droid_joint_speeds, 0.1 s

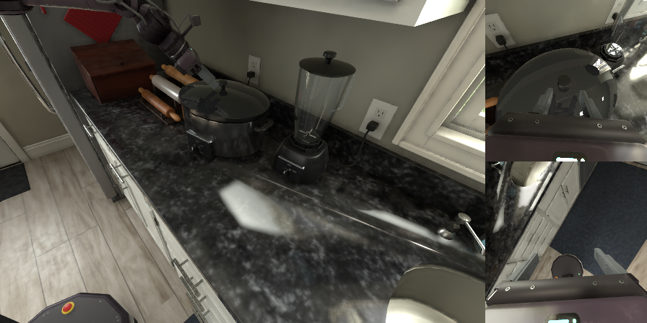R joints 55 126 -1 139 -80 50 -33, 286 -306 469, 42 9 -90, -15 -97 -17, 110. L joints 66 89 -68 88 -46 -12 -78, 555 611 243, 65 21 -73, 31 -95 1, 52. Torso joints 882. Camera 673 -79 516, -1 75 -66, 100 5 4

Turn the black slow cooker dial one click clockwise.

[-0.06, -0.01, 0.02, -0.01, 0.02, -0.02, 0.02, 0.00, -0.15, 0.43, -0.15, 1.02, 0.43, -0.58, 1.01, 0.53, 0.000]
